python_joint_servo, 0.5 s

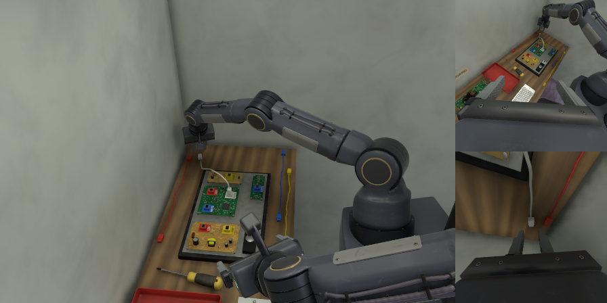R joints 37 69 -31 31 -1 50 44, 509 -729 840, 3 -38 -92, 100 9 0, 29. L joints -10 10 -5 107 38 57 93, 429 61 1166, 14 -78 -61, -96 -27 13, 110. Torso joints 565. Base. Camera 496 543 1778, -6 -79 -61, -99 12 -5
right.servo_j([0.650, 1.201, -0.533, 0.548, -0.021, 0.879, 0.765])
right.gripper.move(0.029)
left.servo_j([-0.166, 0.181, -0.081, 1.870, 0.670, 0.993, 1.617])
left.gripper.move(0.110)
torso.move(0.565)
base.move(0.000, 0.000, 0.000)

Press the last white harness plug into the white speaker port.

right.servo_j([0.642, 1.280, -0.582, 0.528, -0.041, 0.819, 0.878])
